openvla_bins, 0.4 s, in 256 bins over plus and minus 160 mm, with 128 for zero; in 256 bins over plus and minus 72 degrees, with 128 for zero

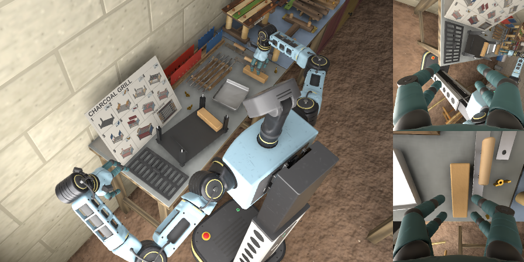R 321 -328 1786, -4 57 82, 61 -64 47, 46, tips 19 -31 131, 19 31 131, -19 31 131, -19 -31 131. L -266 158 1162, 35 0 94, 39 -91 -14, 66, tips 19 41 131, 19 -41 131, -19 -41 131, -19 41 131. Base. Camera 2157, 3 -56 -83

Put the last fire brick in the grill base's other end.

128 129 130 128 128 128 106 128 128 128 128 128 128 128 128 128 128 128 128 128 128 128 128 128 128 150 128 128 128 128 128 128 128 128 128 128 128 128 128 128 128
